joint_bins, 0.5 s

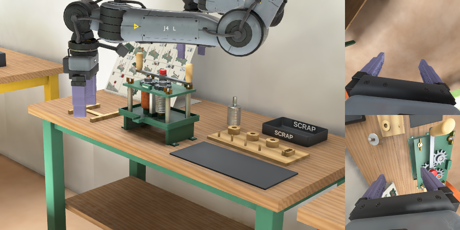R joints 8 8 54 87 -12 -98 -2, 326 -603 282, 0 0 -100, 64 77 0, 94. L joints 20 -4 -12 76 1 -96 11, 536 139 293, 0 0 -100, 0 100 0, 94. Torso joints 756. Camera 230 1414 673, 8 -95 -29, -100 -9 2

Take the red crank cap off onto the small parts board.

138 133 87 102 140 143 154 154 128 128 128 128 128 128 128 255 128
